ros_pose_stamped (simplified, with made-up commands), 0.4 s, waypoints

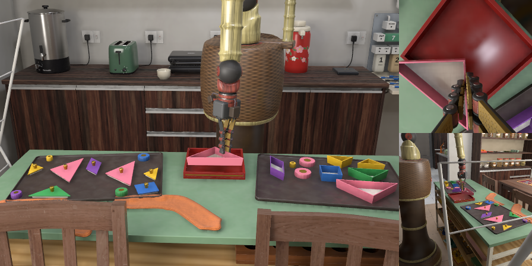R 515 79 88, 6 -3 -100, -89 45 -7, 2. Base. Camera 1829 484 675, -87 -33 -36, -35 94 0
pose: {position: {x: 0.5146, y: 0.0787, z: 0.0876}, orientation: {x: -0.524, y: 0.851, z: -0.029, w: 0.015}}
gripper: {position: 0.0020}
base: {forward: 0.0000, left: 0.0000, turn_left: 0.000}

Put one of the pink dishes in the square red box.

pose: {position: {x: 0.5146, y: 0.0769, z: 0.0741}, orientation: {x: -0.524, y: 0.851, z: -0.029, w: 0.015}}
gripper: {position: 0.0000}
base: {forward: -0.0001, left: 0.0001, turn_left: 0.000}
